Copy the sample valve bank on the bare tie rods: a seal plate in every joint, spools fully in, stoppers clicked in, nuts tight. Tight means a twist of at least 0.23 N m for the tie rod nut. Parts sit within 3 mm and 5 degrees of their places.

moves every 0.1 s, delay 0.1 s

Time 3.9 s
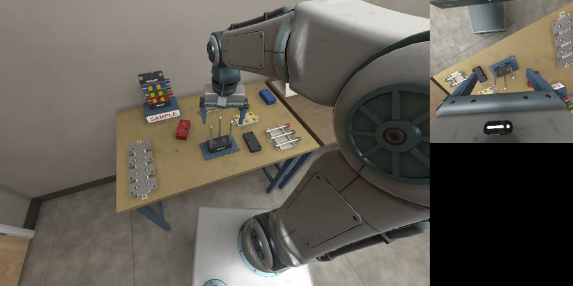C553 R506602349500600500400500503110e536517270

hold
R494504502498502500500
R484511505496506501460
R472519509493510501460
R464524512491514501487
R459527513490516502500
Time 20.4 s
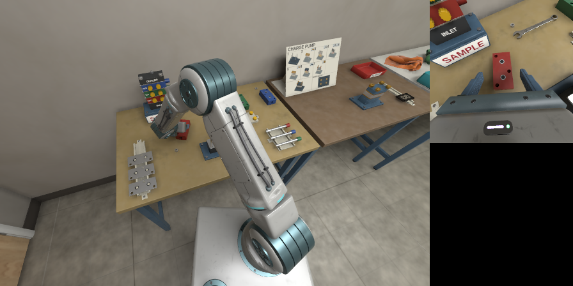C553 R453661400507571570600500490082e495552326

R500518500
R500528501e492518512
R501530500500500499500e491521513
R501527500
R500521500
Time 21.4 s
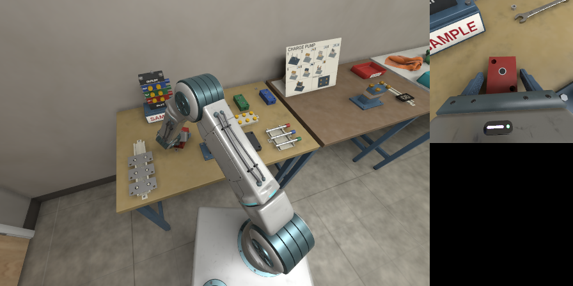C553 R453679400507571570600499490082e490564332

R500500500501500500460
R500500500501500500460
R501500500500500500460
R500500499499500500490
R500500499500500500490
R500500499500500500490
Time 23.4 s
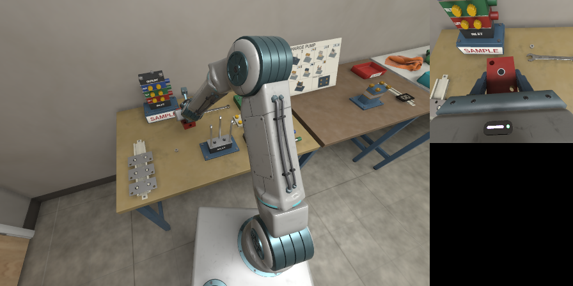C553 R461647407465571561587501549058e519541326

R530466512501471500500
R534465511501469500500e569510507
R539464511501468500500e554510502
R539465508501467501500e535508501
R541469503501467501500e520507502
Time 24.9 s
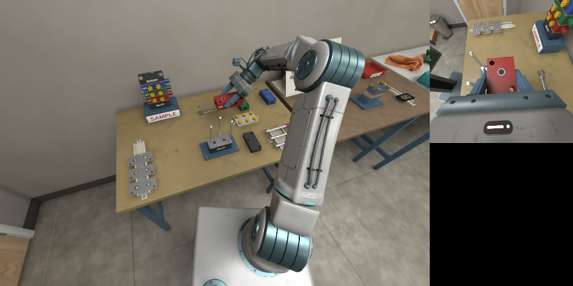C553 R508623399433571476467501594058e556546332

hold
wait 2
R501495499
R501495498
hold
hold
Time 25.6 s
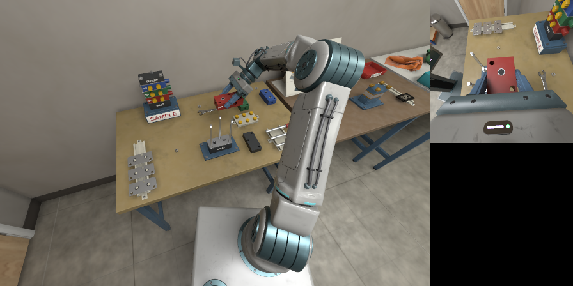C553 R508623399433571476467500594058e556546332

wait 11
R494503503e492503505
R487512507e485508511
R479526510e483514517
R478535511e481519521
R479541511e483523522
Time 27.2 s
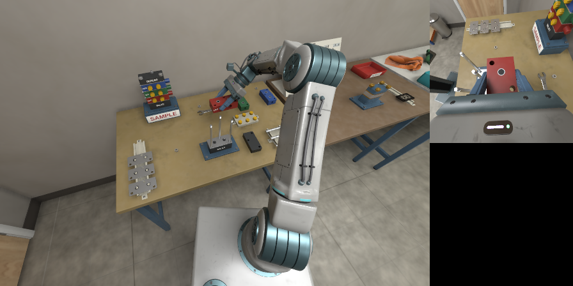C553 R502631402433571476467501594058e552550336

R481542510e487526522
R482543509
R484543509e486528520
R483544509e481530520
R483543510
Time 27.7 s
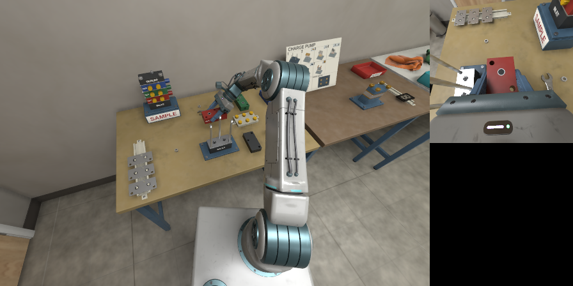C553 R491656407433570476467501594058e544564347

R484539508
R487533507
R491524505
R496516503
R501511501
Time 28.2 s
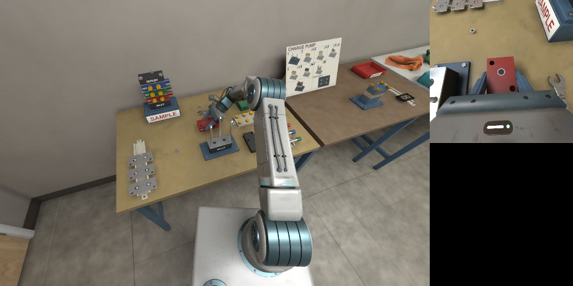C553 R484675411433571476467501594058e538579355

R502508500
hold
R501498500
hold
hold
R500499499500500500524
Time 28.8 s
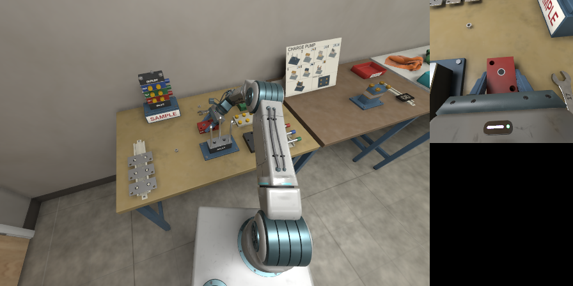C553 R484679411433571476467500594058e537583356

hold
hold
hold
R506501501
R515500504
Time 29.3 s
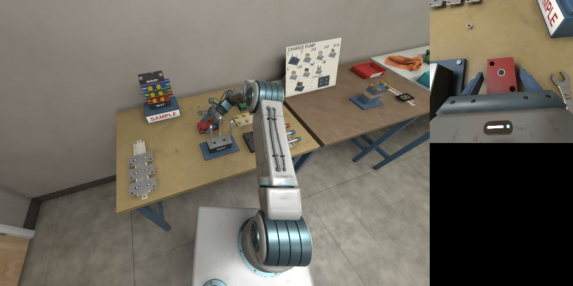C553 R484679411433571477467500594082e537583357

R523500507
R527501509
R525501508e506506501
R520500507e503505501
R512499504e501503501
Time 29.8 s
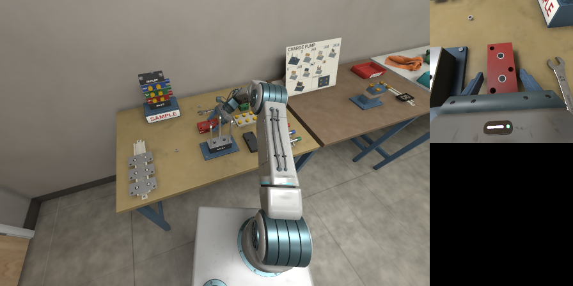C553 R494679415433571476467500594082e541586357

Re500501500
hold
hold
hold
hold
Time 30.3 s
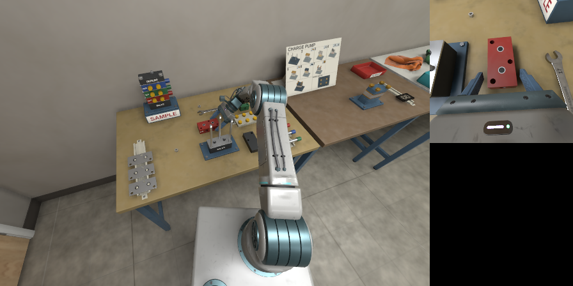C553 R497679416433571476467500594082e541586358

hold
R500501501
hold
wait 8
R501501500500500500460
R501501500500500500460
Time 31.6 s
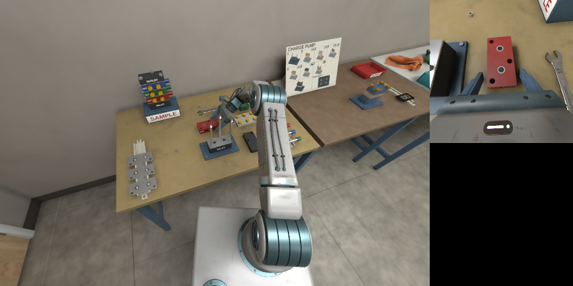C553 R497679416433571476467500594082e541587358

R500501500500500500460
R500500500500500500490
R500500500500500500490
R500500500500500500490
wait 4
R500488500
R500474499
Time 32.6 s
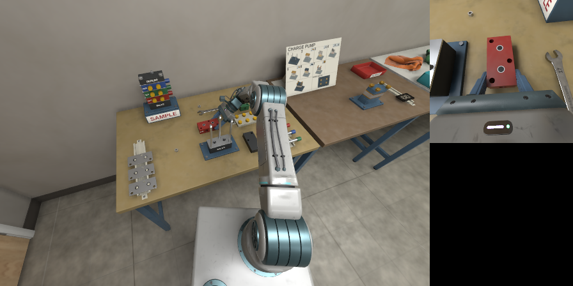C553 R497679416433571476467500594058e541587358

R502456496
R504445491
R510440488
R511440485
R511440484
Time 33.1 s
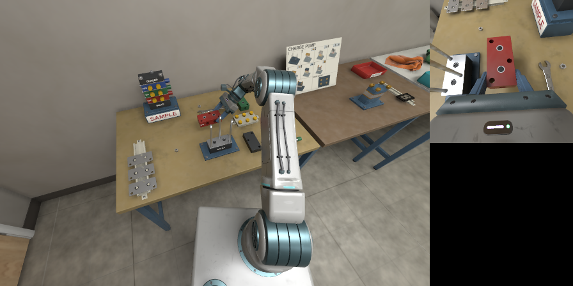C553 R500658412435572477467501594058e541571351

R510442483
R510444484
R511447483
R511454484
R510462485
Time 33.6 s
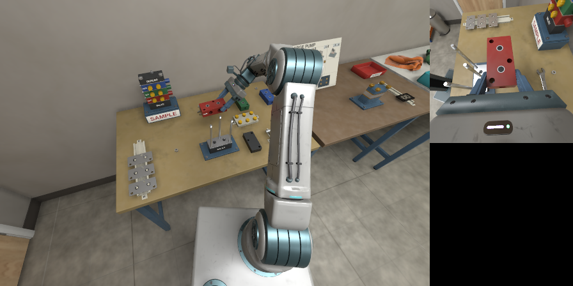C553 R505632404435572477467500594058e543552339

R509473487
R507482490
R504490494
hold
hold
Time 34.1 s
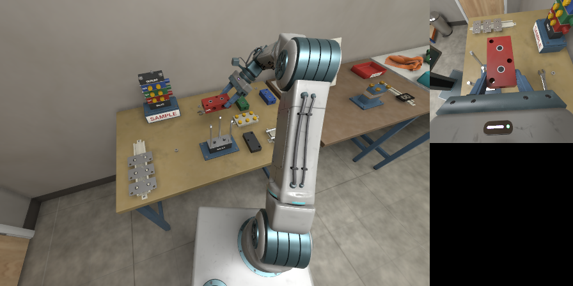C553 R508623399435572477467501594058e544544332

hold
R501495499499500504500
hold
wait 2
R501496499499500503500
hold
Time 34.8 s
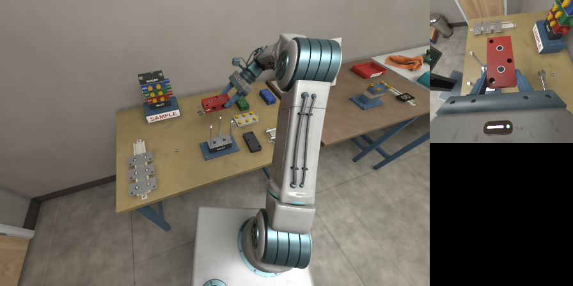C553 R508623399434571477467500594058e545544332

hold
R504496486
R507497471499500503500
R510497459499500504500
R510498458
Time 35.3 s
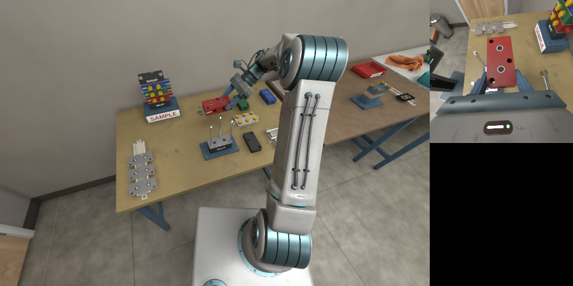C553 R510624394433571477467500595058e546541329

R507502470
R504504484498499503500
R502506495
R502505499
R501501499
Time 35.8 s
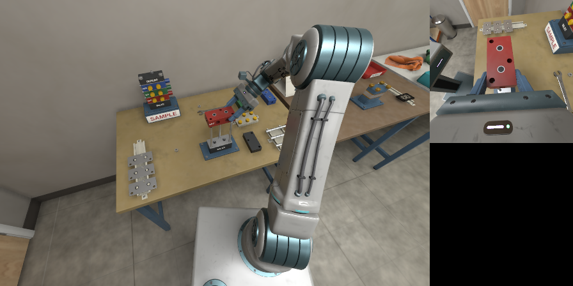C553 R512627382433570475467501594058e547536322

hold
hold
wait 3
R500495498
hold
hold
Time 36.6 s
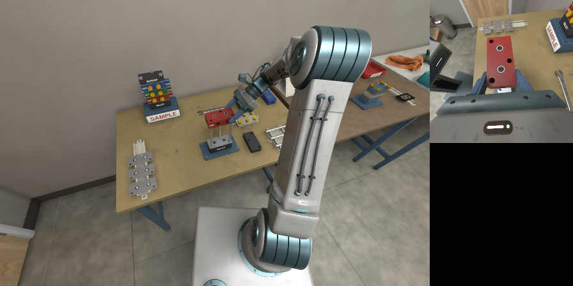C553 R512628381432570475467501594058e547537323

hold
R501509499
R501524499
R501539499
R501557499
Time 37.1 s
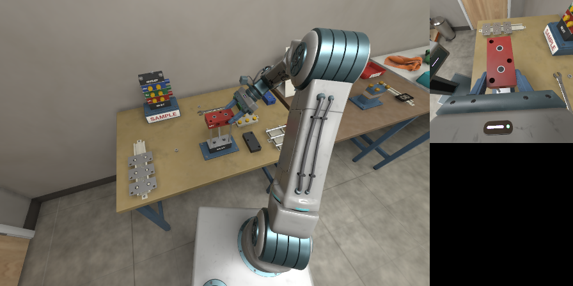C553 R512630383428566477467497594057e548538326

R501561499
R501542498
R501538499
R501534500
R501523499
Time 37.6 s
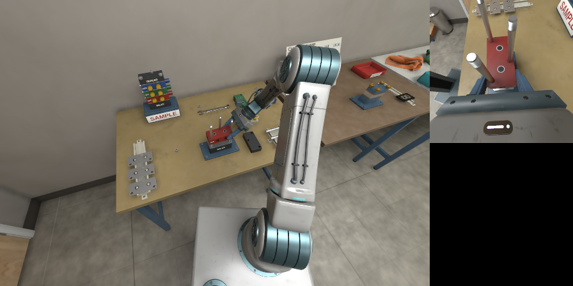C553 R512659381433570475467501594058e550550336

R501513499
R500504499
hold
hold
R500501499500500499514
hold
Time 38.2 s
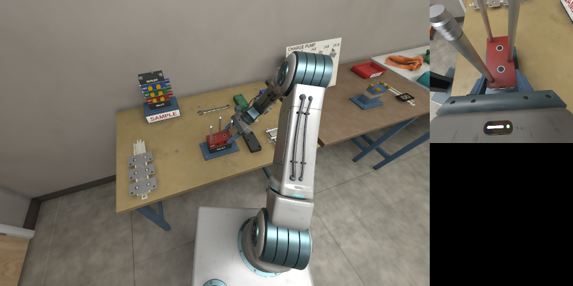C553 R512665381432569476467500594058e551555341

hold
hold
R505495501
R514485504
R520471507
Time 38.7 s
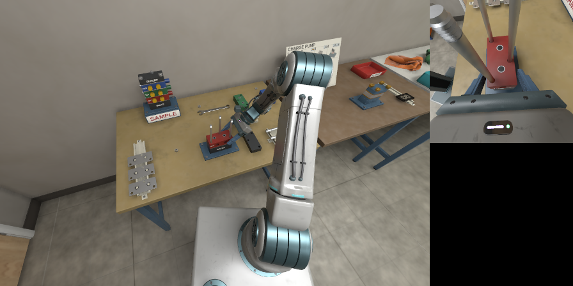C553 R513665381433570476466501594072e550554341

R521457508
R513447506500500501494
R504442504
R494443502500500500500
R485444500
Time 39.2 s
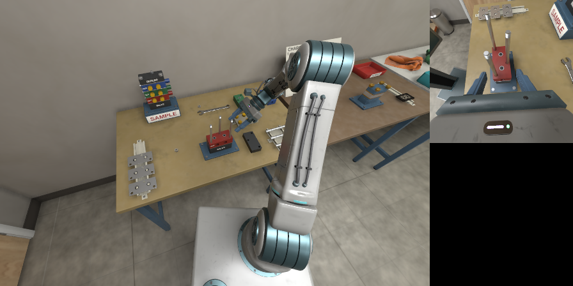C553 R520642385432570476467500594066e551545332

R475448498
R465455496
R456465493
R449476491
R445487490500500500500
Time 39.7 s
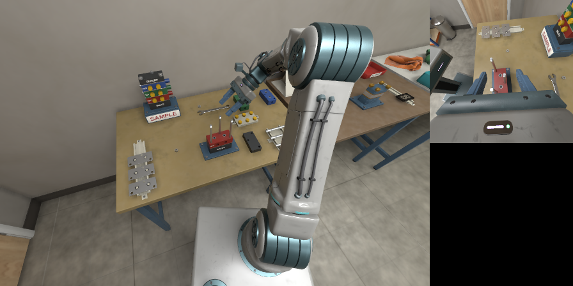C553 R506618384433570476467500594066e544534320

R443496489
R442503489
R443509488
R445515489
R446520489
